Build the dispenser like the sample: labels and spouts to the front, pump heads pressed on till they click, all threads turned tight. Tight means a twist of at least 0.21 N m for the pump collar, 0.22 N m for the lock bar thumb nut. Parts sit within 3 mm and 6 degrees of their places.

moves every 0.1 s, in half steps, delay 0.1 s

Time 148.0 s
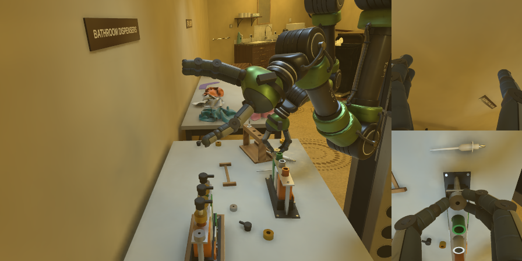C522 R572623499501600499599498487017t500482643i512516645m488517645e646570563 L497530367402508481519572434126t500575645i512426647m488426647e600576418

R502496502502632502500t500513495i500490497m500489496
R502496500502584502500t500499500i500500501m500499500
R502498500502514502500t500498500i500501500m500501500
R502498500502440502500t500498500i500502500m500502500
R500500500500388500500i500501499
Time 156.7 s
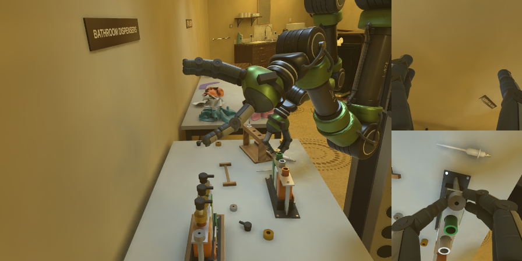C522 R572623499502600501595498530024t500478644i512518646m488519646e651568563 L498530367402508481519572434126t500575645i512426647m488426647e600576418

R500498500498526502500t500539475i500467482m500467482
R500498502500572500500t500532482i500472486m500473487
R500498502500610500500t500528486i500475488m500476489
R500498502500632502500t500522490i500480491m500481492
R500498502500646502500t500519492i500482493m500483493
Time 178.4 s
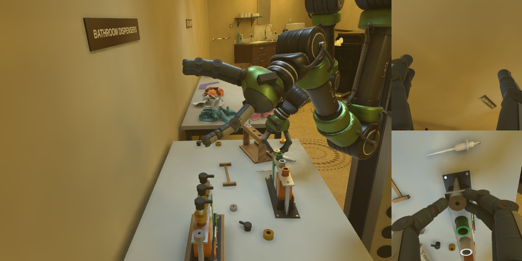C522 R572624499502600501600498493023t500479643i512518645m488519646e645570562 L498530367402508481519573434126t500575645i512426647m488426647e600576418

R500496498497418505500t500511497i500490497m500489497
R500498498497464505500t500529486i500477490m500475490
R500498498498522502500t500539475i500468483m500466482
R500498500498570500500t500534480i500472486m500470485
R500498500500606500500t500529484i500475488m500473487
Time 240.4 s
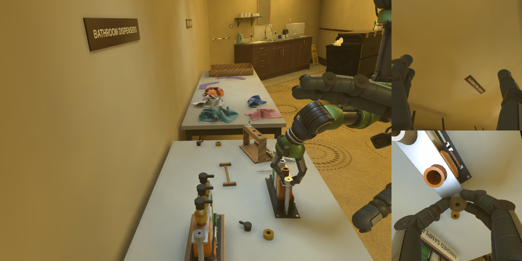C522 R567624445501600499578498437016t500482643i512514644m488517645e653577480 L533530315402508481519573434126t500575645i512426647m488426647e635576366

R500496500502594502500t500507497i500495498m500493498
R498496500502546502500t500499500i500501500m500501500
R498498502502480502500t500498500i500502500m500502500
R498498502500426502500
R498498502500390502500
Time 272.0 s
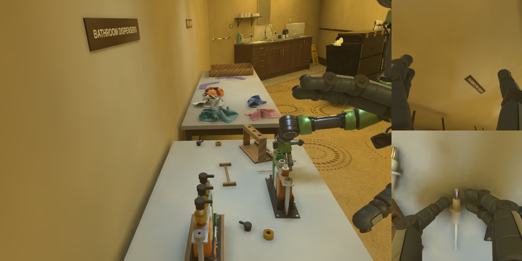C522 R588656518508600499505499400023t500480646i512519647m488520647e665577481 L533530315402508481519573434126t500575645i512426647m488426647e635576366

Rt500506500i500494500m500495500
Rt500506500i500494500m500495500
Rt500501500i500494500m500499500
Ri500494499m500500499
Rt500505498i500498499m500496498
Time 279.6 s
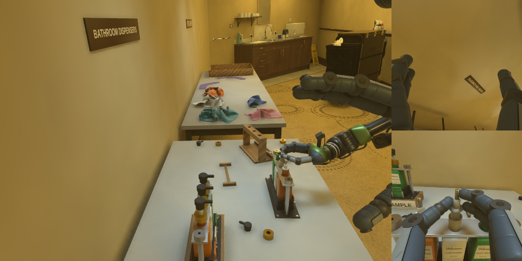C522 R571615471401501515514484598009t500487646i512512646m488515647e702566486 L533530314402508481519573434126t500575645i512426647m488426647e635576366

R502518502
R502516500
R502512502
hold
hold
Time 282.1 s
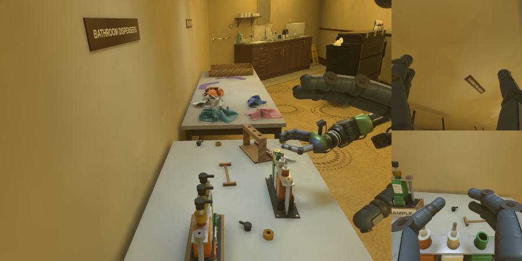C522 R571600471401499514514481597035t500473645i512525647m488526647e707563486 L533530314402508481519573434126t500575645i512426647m488426647e635576366

R446412504571490534500
R446428504579490533500
R449446507583490529500
R455464508586490524500
R460482514588490520500
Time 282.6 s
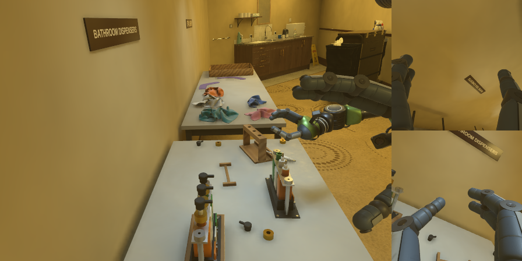C522 R560582472403475501516441579035t500473645i512525647m488526647e701566480 L533530314402508481519573434126t500575645i512426647m488426647e635576366

R464498517589490514500
R467514525588490508500
R472528530589490502500
R477544540589490498500
R482556547588490492500
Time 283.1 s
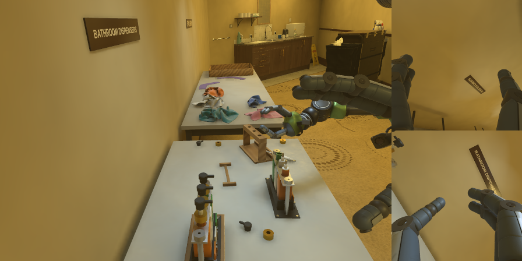C522 R553582475406474477518407531035t500473645i512525647m488526647e692570475 L533530314402508481519573434126t500575645i512426647m488426647e635576366

R490568560587490486500
R496576569586492480500
R505586582585492472500
R515590591582492466500
R530594601579492461500
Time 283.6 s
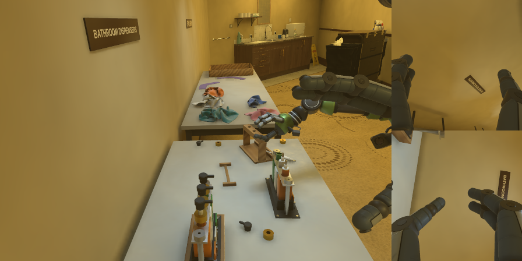C522 R550596486408504462508405471035t500473645i512525647m488526646e684573472 L533530314402508481519573434126t500575645i512426647m488426647e635576366

R541596607575494457500
R554594612570494452500
R564588612566496450500
R574580611559496447500
R583576605553498446500
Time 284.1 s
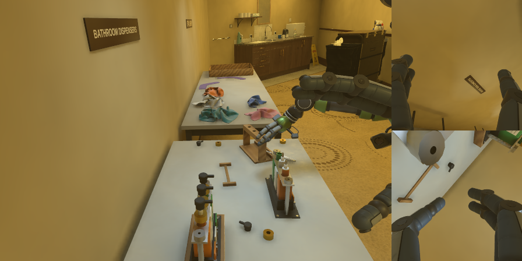C522 R559617508419550470485433427035t500473645i512525647m488526646e678574471 L533530315402508481519573434126t500575645i512426647m488426647e635576366

R593570602549500445500
R601564599547500445500
R608560594543500444500
R611558587538500442500
R605556572533500447500
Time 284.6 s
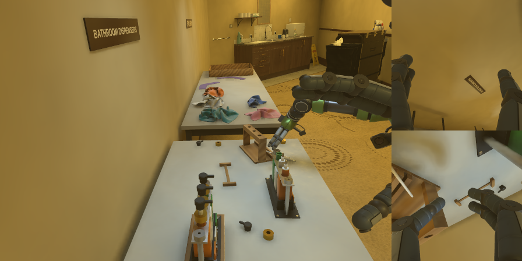C522 R579632529446584493467471410035t500473645i512525647m488526646e675575471 L533530315402508481519573434126t500575645i512426647m488426647e635576366

R593554558526502454500
R568552537518502467500
R541546520
R519532509505500491500
R508518503
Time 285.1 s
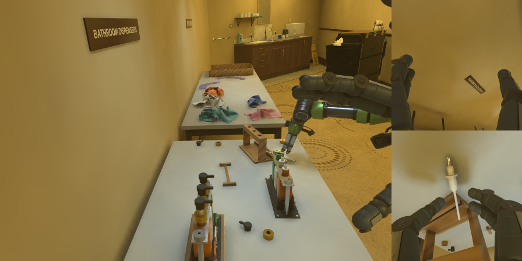C522 R596644540473596508462497407035t500473645i512525647m488526646e674575470 L533530315402508481519573434126t500575645i512426647m488426647e635576366

hold
hold
hold
R502518500
R502536498
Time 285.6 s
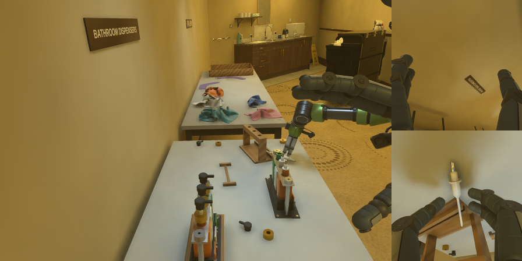C522 R597646541475596509462498407035t500473645i512525647m488526646e674575471 L533530315402508481519573434126t500575645i512426647m488426647e635576366

R502548500
R502546500
R502532500
hold
hold
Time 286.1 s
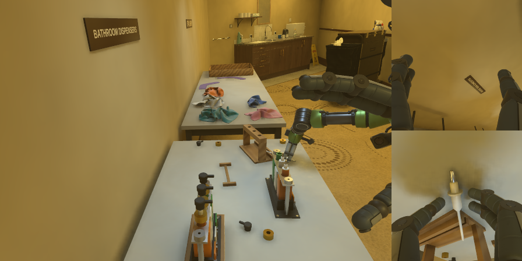C522 R597654541475596509462498407035t500473645i512525647m488526646e672575472 L533530315402508481519573434126t500575645i512426647m488426647e635576366

Rt500504500i500495500m500496500
Rt500505500i500494500m500495500
Rt500505500i500494500
Rt500505500i500494500m500495500
Rt500505500i500494500m500495500
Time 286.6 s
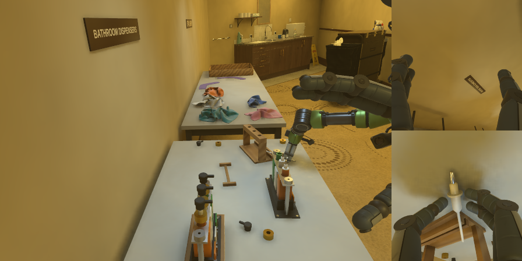C522 R597655541475596509462498407025t500478645i512520647m488521646e672575472 L533530315402508481519573434126t500575645i512426647m488426647e635576366

Rt500505500i500494500m500495500
Rt500505500i500494500m500495500
Rt500499500i500499499m500495500
Rt500499500m500495500
Rm500495500
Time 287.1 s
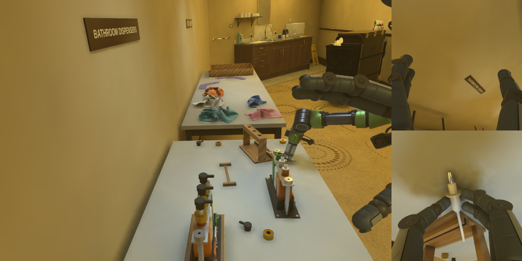C522 R597655541475596509462498407015t500482646i512515647m488514647e672575472 L533530315402508481519573434126t500575645i512426647m488426647e635576366

Rm500495500
Rt500503499i500498500m500499499
Rt500507498i500496499m500497498
Rt500508497i500495499
Rm500495498
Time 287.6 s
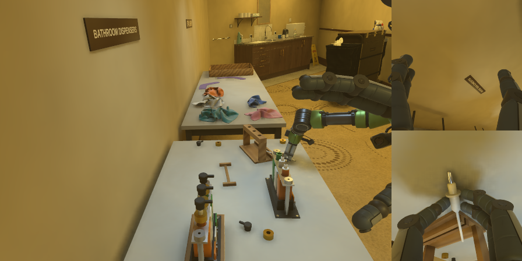C522 R597655541475596509462498407013t500483645i512514646m488512646e672575472 L533530315402508481519573434126t500575645i512426647m488426647e635576366

Rt500506498
Ri500495498
hold
hold
R502480502
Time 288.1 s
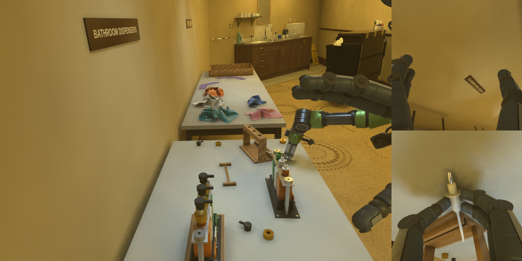C522 R597655541475596509462498407013t500483645i512514646m488512647e672575472 L533530315402508481519573434126t500575645i512426647m488426647e635576366

R502460502
R502444500
R502442500
R502458500
hold
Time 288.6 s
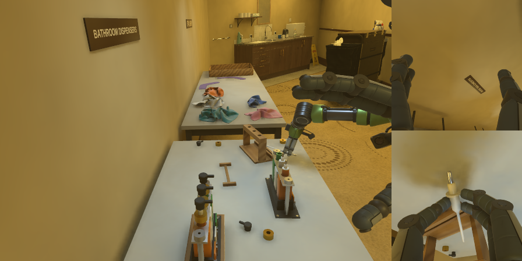C522 R597646541475596509462498407013t500483645i512514646m488512647e674575471 L533530315402508481519573434126t500575645i512426647m488426647e635576366

hold
hold
hold
R502478500
R502454500
R502428500
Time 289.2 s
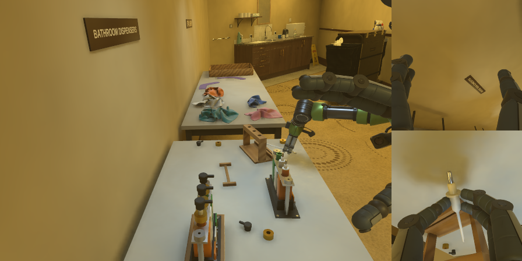C522 R597644541475596509462498407013t500483645i512514646m488512647e674575470 L533530315402508481519573434126t500575645i512426647m488426647e635576366

R502416498502502502500
R499414494503504504500
R494420485
R485442468500502498500
R475468449495498491500
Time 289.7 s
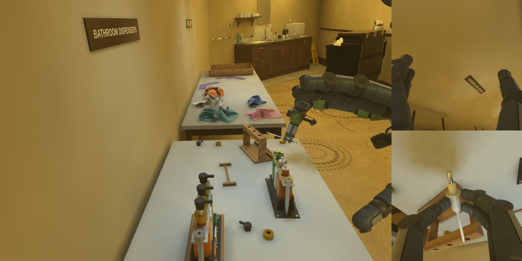C522 R597629540473596510461499408013t500483645i512514646m488512647e676574470 L533530315402508481519573434126t500575645i512426647m488426647e635576366

R462500429491498479500
R452524416486498470500
R455546422485502462500
R463560439486504460500
R477566463488506461500
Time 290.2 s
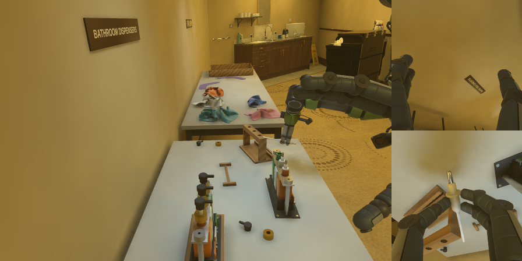C522 R589628526488599504461499408013t500483645i512514646m488512647e670576478 L533530315402508481519573434126t500575645i512426647m488426647e635576366

R487570482492508469500
R495578493493506479500
R500586498
R502582500
R504570501500500500500
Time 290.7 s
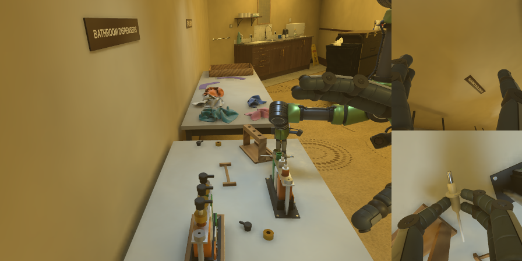C522 R586644521509600498457502410013t500483645i512514646m488512647e656577483 L533530315402508481519573434126t500575645i512426647m488426647e635576366

R502546500
Rt500505499i500494498m500494498
hold
hold
hold
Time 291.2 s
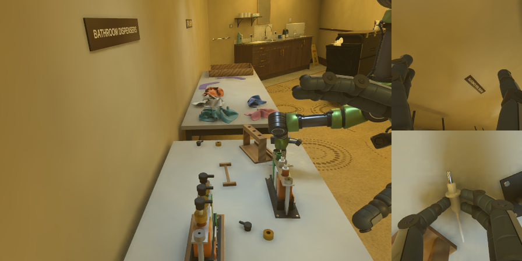C522 R586653521509600498457502410013t500483645i512514646m488512646e654577483 L533530315402508481519573434126t500575645i512426647m488426647e635576366

R502506502
R502512502
R502514502
R502510500
R502506500
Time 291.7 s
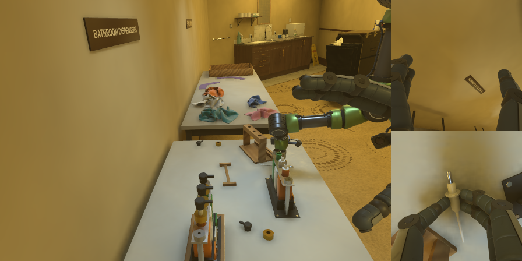C522 R586655521509600498457502410013t500482646i512513646m488512646e654577483 L533530315402508481519573434126t500575645i512426647m488426647e635576366

hold
hold
hold
Rt500504499i500496499m500497499
Rt500501500i500499500m500499500
Rt500499500i500501500m500501500
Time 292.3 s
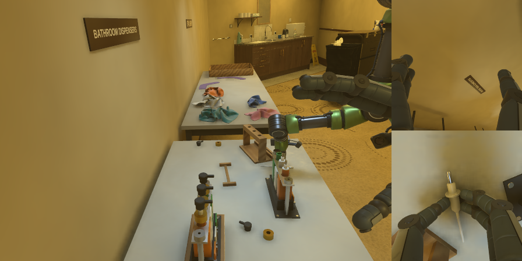C522 R586656521509600498457502410013t500482646i512513646m488512646e654577483 L533530315402508481519573434126t500575645i512426647m488426647e635576366

Rt500498500i500502500m500502500
Rt500497500i500503500m500503500
Rt500496500i500504500m500505500
Rt500495500i500508500m500510500
Ri500507500
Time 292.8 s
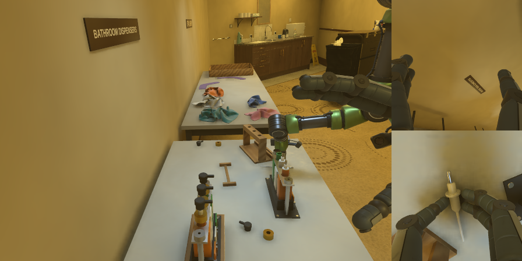C522 R586656521509600498457502410020t500479646i512517647m488515647e654577483 L533530315402508481519573434126t500575645i512426647m488426647e635576366

hold
Rm500503500
R502496502
R502476500i500501500
R504452499500498500500
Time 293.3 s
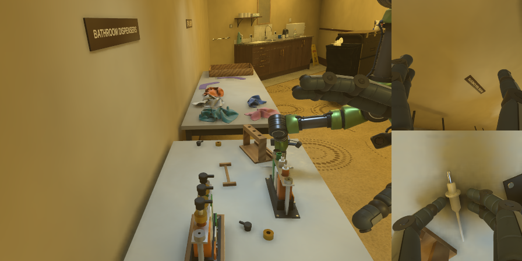C522 R586656521509600498457502410031t500475646i512523647m488524647e654577483 L533530315402508481519573434126t500575645i512426647m488426647e635576366

R510432499498490502500
R518426497498480502500
R529440494496474503500
R537462491496472501500
R533494493498478500500
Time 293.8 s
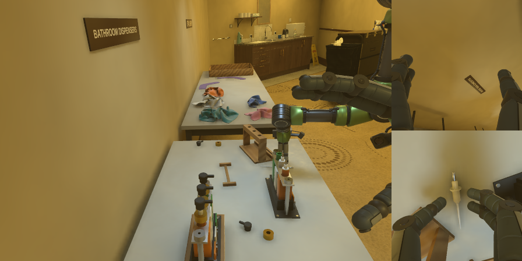C522 R588644521508600498465500406032t500475646i512524647m488524647e660577482 L533530315402508481519573434126t500575645i512426647m488426647e635576366

R522518495498486500500
R510524499
hold
hold
hold
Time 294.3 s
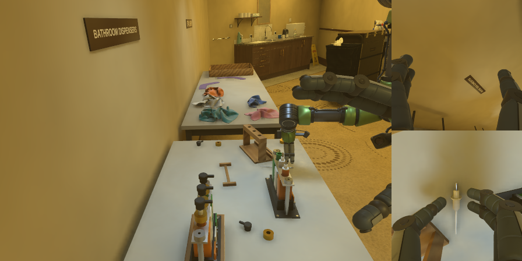C522 R592645520508600497475499403032t500475646i512524647m488524647e666577480 L533530315402508481519573434126t500575645i512426647m488426647e635576366

hold
R502512500
R502526500
R502540502502500502500
R502546502
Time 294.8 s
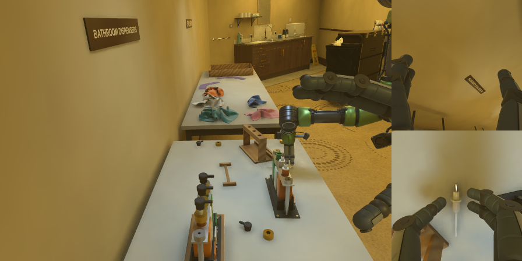C522 R593648520508600497475499403032t500475646i512524647m488524647e665577480 L533530314402508481519573434126t500575645i512426647m488426647e635576366

R502544502
R502536500500500500500
R502522500
hold
hold
